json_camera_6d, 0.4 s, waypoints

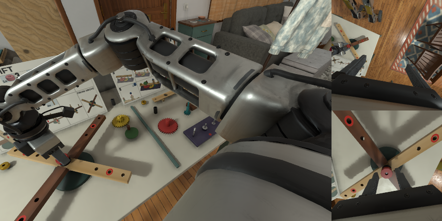R -325 139 426, -1 72 69, 83 39 -40, 46. L -499 75 -145, 0 72 69, -71 49 -51, 110. Base. Head -45 44. Camera 500, 0 -72 -69
{"right": {"position": [-0.325, 0.139, 0.426], "rotation": [0.562, -0.570, 0.600, 0.827, 0.392, -0.402], "gripper": 0.046}, "left": {"position": [-0.499, 0.075, -0.145], "rotation": [0.708, 0.489, -0.510, -0.707, 0.489, -0.512], "gripper": 0.110}, "base": [0.000, 0.000, 0.000], "head": [-0.784, 0.762]}

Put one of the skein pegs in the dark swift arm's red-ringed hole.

{"right": {"position": [-0.267, 0.084, 0.431], "rotation": [0.527, -0.589, 0.612, 0.850, 0.364, -0.381], "gripper": 0.039}, "left": {"position": [-0.499, 0.075, -0.145], "rotation": [0.708, 0.489, -0.510, -0.707, 0.489, -0.512], "gripper": 0.110}, "base": [0.000, 0.000, 0.000], "head": [-0.781, 0.762]}
